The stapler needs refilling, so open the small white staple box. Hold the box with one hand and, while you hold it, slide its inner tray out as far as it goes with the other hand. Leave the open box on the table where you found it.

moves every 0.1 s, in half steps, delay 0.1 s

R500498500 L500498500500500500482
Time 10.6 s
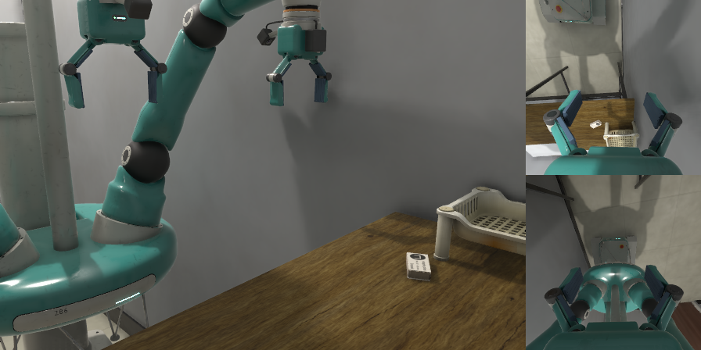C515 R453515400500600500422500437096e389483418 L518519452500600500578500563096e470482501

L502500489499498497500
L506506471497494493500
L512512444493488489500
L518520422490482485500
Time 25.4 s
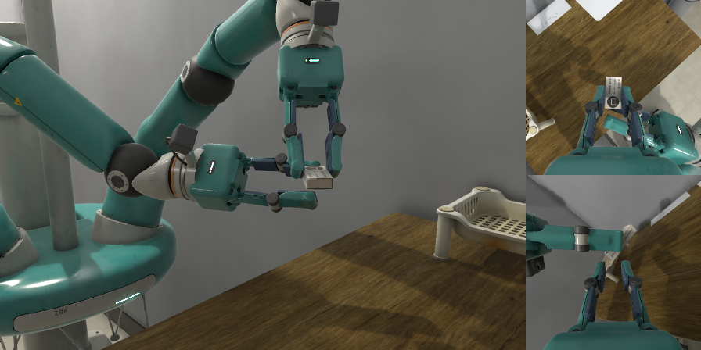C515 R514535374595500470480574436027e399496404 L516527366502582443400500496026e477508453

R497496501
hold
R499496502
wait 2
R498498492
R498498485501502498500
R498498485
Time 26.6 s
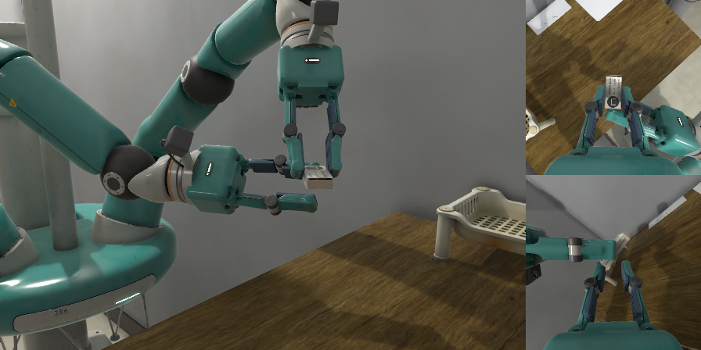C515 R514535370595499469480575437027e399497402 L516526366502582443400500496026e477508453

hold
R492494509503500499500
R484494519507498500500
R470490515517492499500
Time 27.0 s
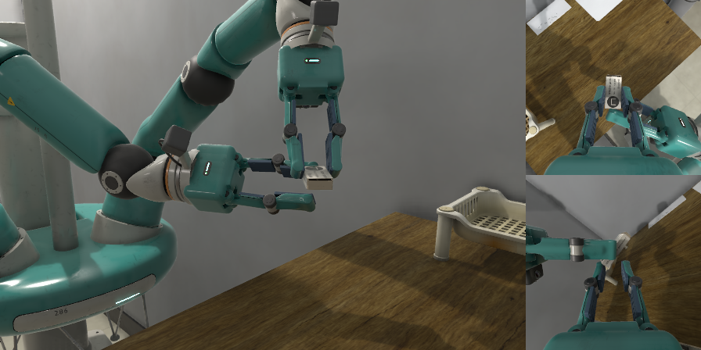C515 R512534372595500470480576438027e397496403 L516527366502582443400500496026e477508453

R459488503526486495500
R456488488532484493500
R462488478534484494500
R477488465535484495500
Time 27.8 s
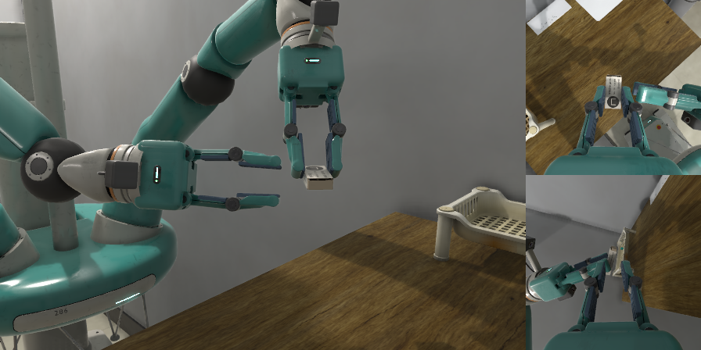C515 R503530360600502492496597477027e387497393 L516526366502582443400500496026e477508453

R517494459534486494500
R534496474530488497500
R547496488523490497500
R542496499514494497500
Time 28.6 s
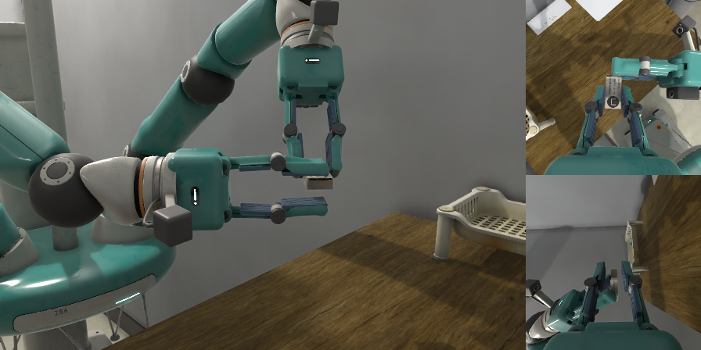C515 R514530354600499503501600500027e397508388 L516526366502582443400500496026e477508453

hold
R498496499500500500492
R498496499499500502482
hold
hold
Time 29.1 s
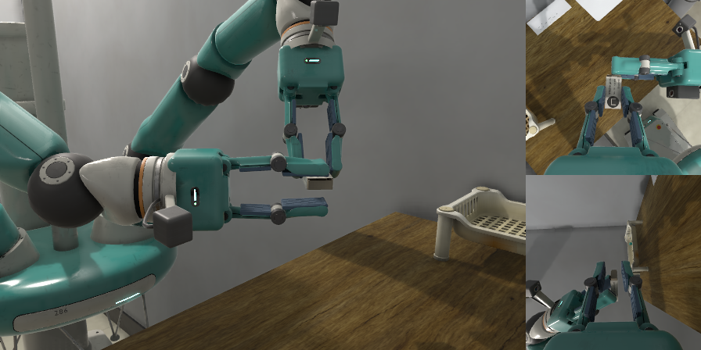C515 R513530353600500503500600500021e397508388 L516527366502582443400500496026e477508453

hold
hold
hold
R499496502500500500497
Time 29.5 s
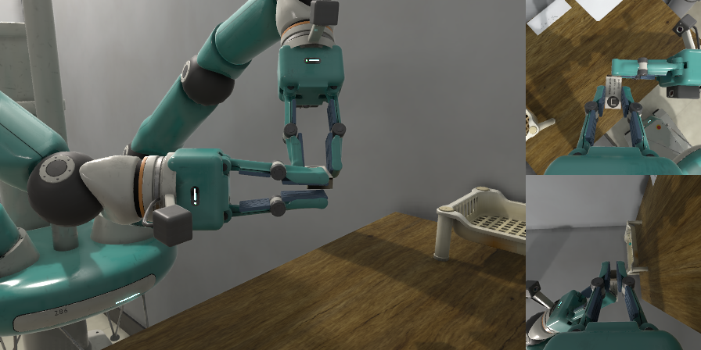C515 R514530353600500503500600500010e397508388 L516526366502582443400500496026e477508453

hold
hold
R499496490
R500496481
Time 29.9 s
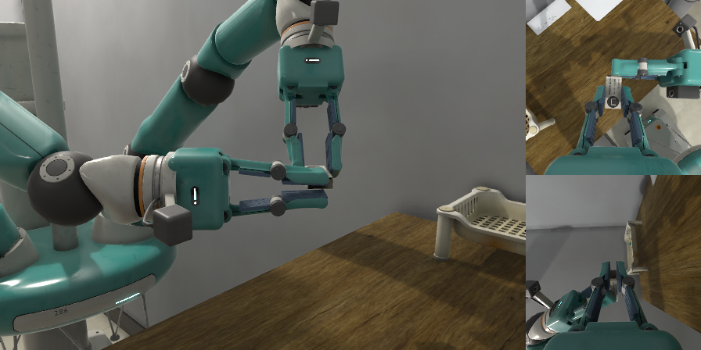C515 R514530352600500503500600500010e397508388 L516526366502582443400500496026e477508453

R500498472
R501498468
R500498469 L499498502500498500500
R498498476
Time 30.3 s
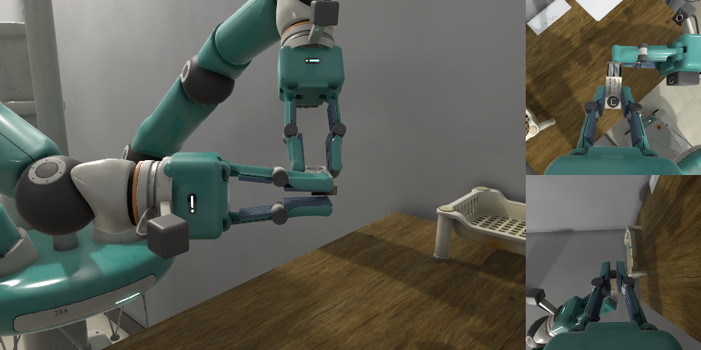C515 R514530346600500504500600500010e399513385 L516527366502582443400500496026e477507454

R500496481
R499496486
hold
hold
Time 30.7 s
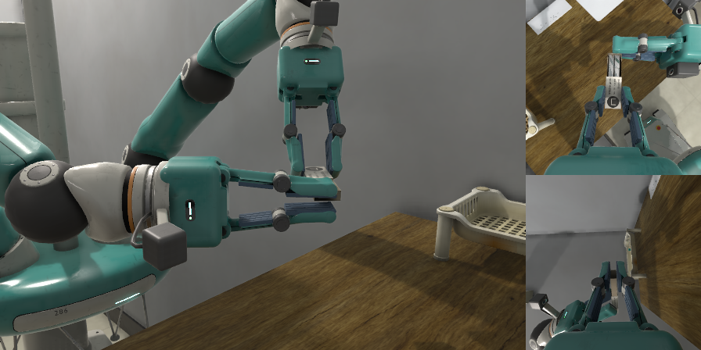C515 R514530344600500504500600500010e400515384 L516527366503582442400500496026e477507454

hold
R499496497501502498516
hold
hold
hold
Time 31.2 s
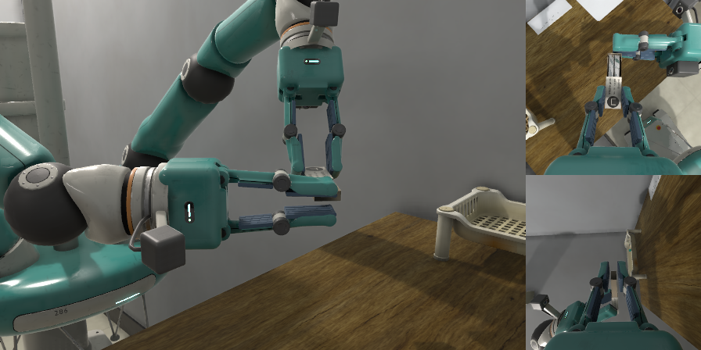C515 R514530343600500503500600500026e400515384 L516527366503582443400500496026e477507454

hold
hold
R494496499 L502498501
R474496482 L513506513
R449496465 L529520526500502500500
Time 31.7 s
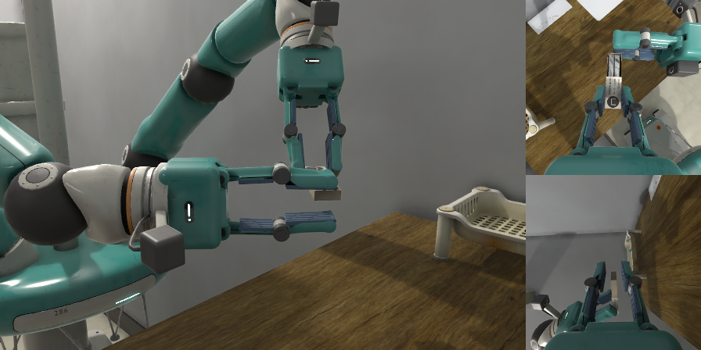C515 R513530343600500503500600500026e398515384 L516527366503582443400500496026e477506455

R425498462 L545532541
R414498468 L559544549502502501500
R427496478 L569552548
R452496490 L572556543501502498500
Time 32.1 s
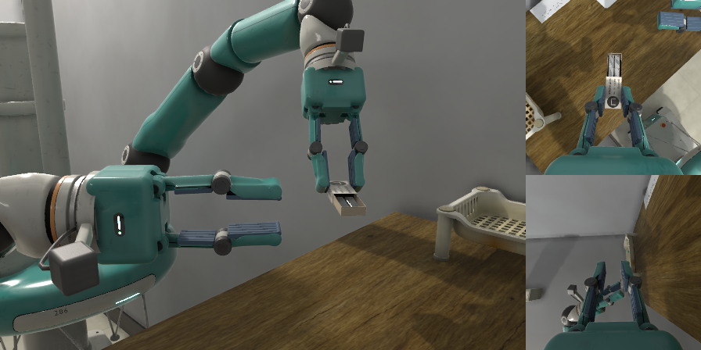C515 R497530335600499503501600500026e387510380 L527535375501582443400500497026e484505463

R478498498 L573560534501502498500
L570562527502502501500
L559564519502502501500
L544560512
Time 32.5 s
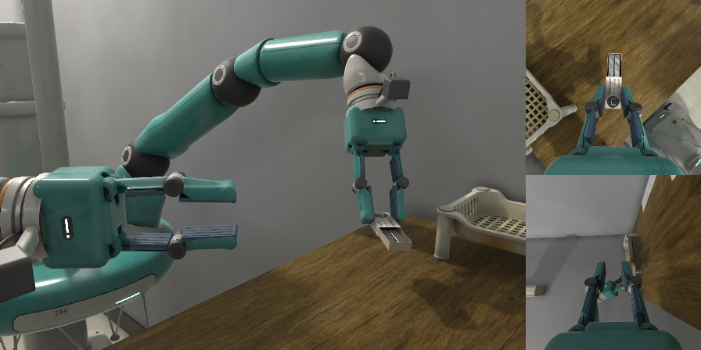C515 R493530334600500503500600500026e385509380 L543549382500583444400499499026e492515464

L525546508
L511534504
L504520500
L500508500500502500511
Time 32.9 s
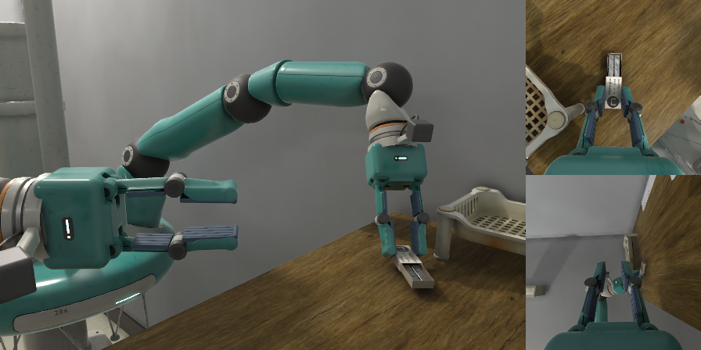C515 R493530334600500503500600500026e385509380 L548559383500583444400500499026e495518464

hold
L499498502
hold
hold
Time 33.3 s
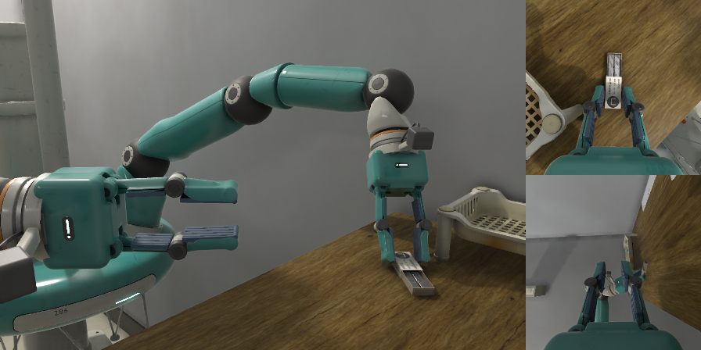C515 R493530334600500503500600500026e385509380 L548560383500583444400500500037e495518464

hold
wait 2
L492474509
L483450520
L464432530
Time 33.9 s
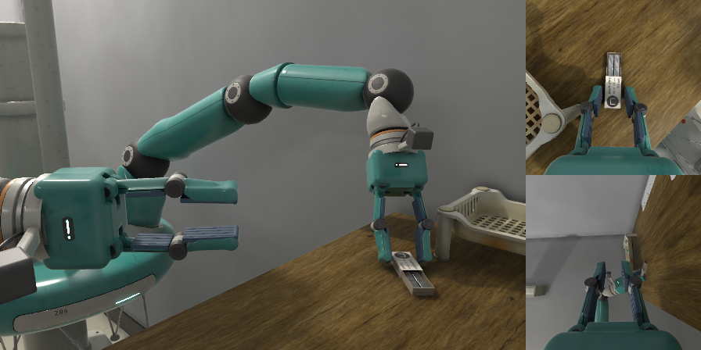C515 R493530334600500503500600501026e385509380 L547557384500583444400500500037e494514466

L447434531
L447444527
L459462518
L478482510
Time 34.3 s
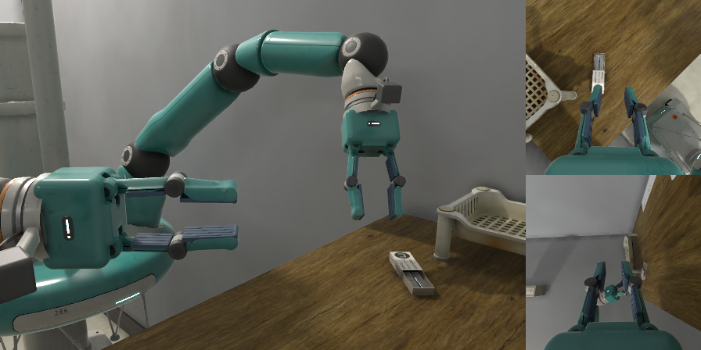C515 R493530334600499503501600500026e385509380 L537545390500583444400500500037e487500475

L491492504500500500500
hold
hold
hold
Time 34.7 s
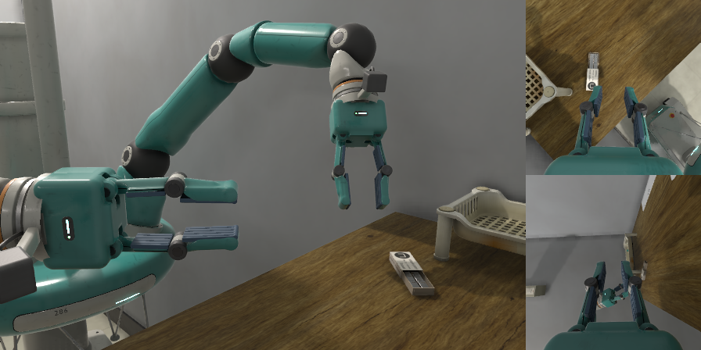C515 R493530334600500503500600500026e385509380 L535544391500583444400500500037e486499476

hold
hold
hold
hold
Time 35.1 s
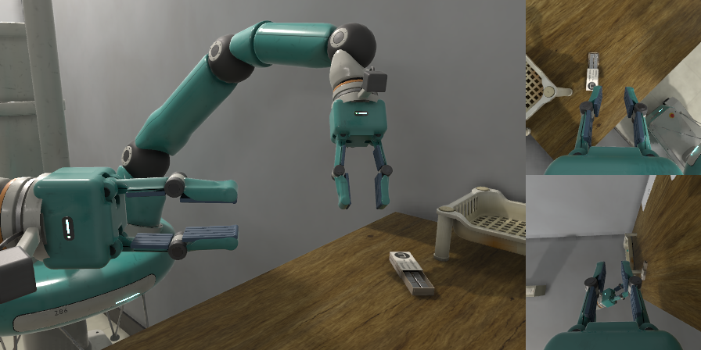C515 R493530334600500503500600500026e385509380 L535544391500583444400500500037e486499476

hold
hold
hold
hold
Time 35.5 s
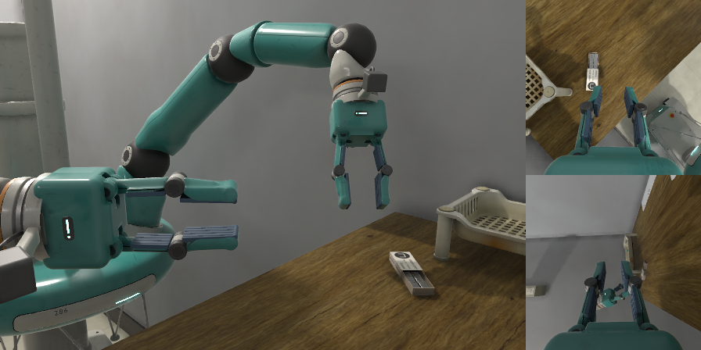C515 R493530334600500503500600500026e385509380 L535544391500583444400500500037e486499476

done
